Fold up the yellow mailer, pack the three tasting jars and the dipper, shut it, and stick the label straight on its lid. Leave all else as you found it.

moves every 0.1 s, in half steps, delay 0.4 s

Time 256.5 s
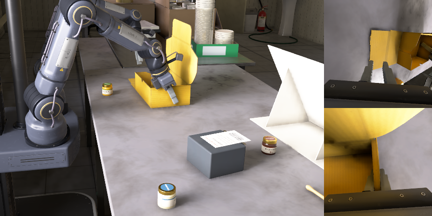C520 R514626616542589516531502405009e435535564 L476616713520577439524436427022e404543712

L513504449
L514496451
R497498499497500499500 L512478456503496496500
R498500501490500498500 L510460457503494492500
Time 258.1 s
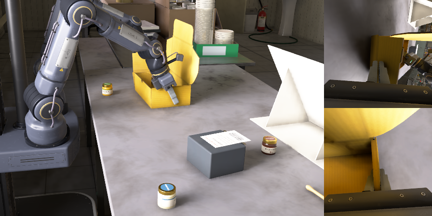C520 R515626615543589514532500405009e435535565 L488609683537559428518420443018e399539707

L514500447510500502500
L512502447523500507500
L510510455545502514500
L506514471565500520500
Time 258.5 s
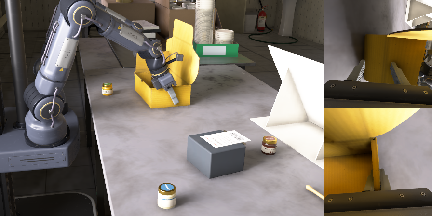C520 R515626615543589515532500405009e435535565 L491611673537557427518418445064e402539705

L505518482578500523500
L505520487580500523500
L505522491576500523500
L504524494569498520481
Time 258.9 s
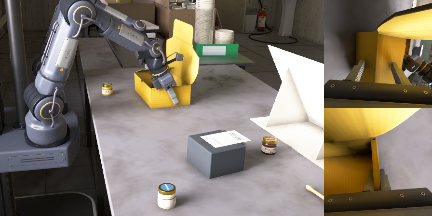C520 R515626615543589514532499405009e435535565 L493612665534570437521429433065e403537700

L501530502545498511500
L499538507520500506467
L497542512505500502500
L496542506498502501490
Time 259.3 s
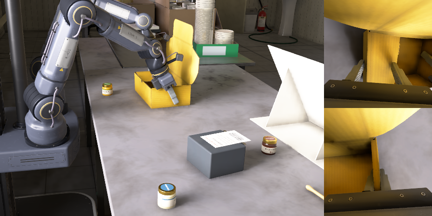C520 R515626615543589514532500405009e436535565 L494617662517598489529485406066e412535679

L496544502497502499490
L495542504498502501490
L496522515500500500460
L495510513498500501490
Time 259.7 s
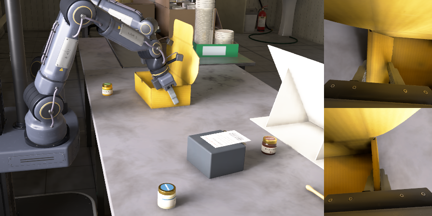C520 R515626615543589514532499405009e436535565 L493622665514599506531501405037e414536676

L495508513500500500490
L496508515503502501490
L502508519509502500490
L509502522514500493500
